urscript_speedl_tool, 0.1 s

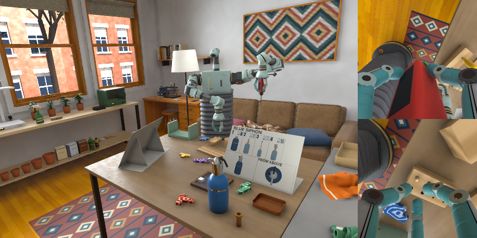R 290 600 1809, 0 100 -1, -63 0 -77, 20, tips 0 -18 147, 15 9 147, -16 9 147. L 628 286 1800, 1 100 0, 10 0 -99, 38, tips 0 24 144, 18 -21 144, -30 -3 144. Base. Camera 705, -2 26 97, 100 7 0

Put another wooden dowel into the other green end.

speedl(in_tool([0.001, 0.003, 0.028, 0.00, 0.00, 0.00]), a=5) # right
rq_move(219) # right
set_thumb([0.000, 0.000, 0.000]) # right
set_index([0.000, 0.000, 0.000]) # right
set_middle([0.000, 0.000, 0.000]) # right
speedl(in_tool([0.000, 0.000, 0.000, 0.00, 0.00, 0.00]), a=5) # left
rq_move(214) # left
set_thumb([0.000, 0.000, 0.000]) # left
set_index([0.000, 0.000, 0.000]) # left
set_middle([0.000, 0.000, 0.000]) # left
set_base([0.000, 0.000, 0.00])
